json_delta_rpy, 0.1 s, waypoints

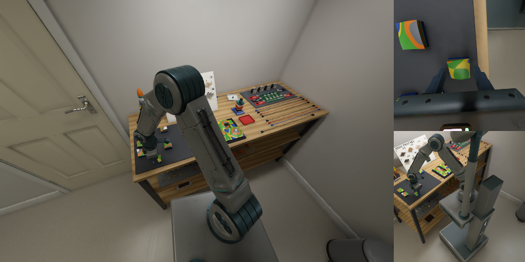R 418 291 45, 0 0 -100, -100 -7 0, 55. Base. Camera 0 135 715, 64 -13 -75, -19 -98 0

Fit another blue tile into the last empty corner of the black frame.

{"arm": {"position": {"x": -0.3, "y": -0.7, "z": -5.7}, "rotation": {"roll": 0.1, "pitch": 0.0, "yaw": 0.3}}, "base": {"forward": 0.4, "left": 0.0, "turn_left": 0.0}}
